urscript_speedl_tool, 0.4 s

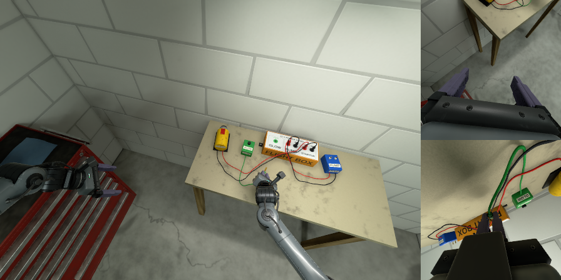R 261 849 365, 24 65 72, -83 -26 50, 11. L -375 690 275, 48 82 29, 40 9 -91, 94. Base. Camera 920, 0 83 56, 100 0 0

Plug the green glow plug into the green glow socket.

speedl(in_tool([-0.161, 0.047, 0.012, 0.00, 0.12, 1.44]), a=5) # right
rq_move(254) # right
speedl(in_tool([0.000, 0.000, 0.000, 0.00, 0.00, 0.00]), a=5) # left
rq_move(0) # left
set_base([0.000, 0.000, 0.000])
